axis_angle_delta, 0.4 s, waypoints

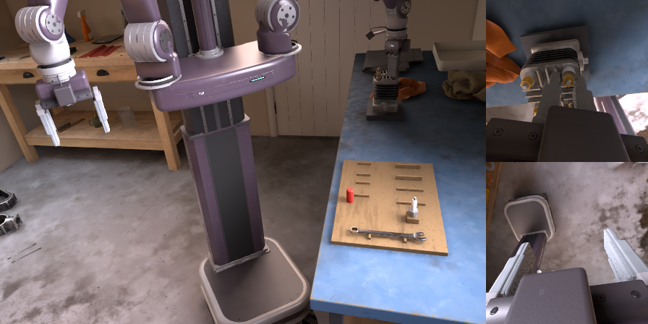R 300 -405 366, 0 0 -100, 0 -100 0, 94. L 38 640 175, 0 0 -100, 55 -84 0, 20. Base. Camera 1156 -324 706, -82 26 -51, 37 92 -13

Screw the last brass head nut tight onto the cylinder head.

right position: 0.0 0.0 0.0
left position: 0.5 -0.1 0.0; rotation: 0.00 0.00 1.00 54.8
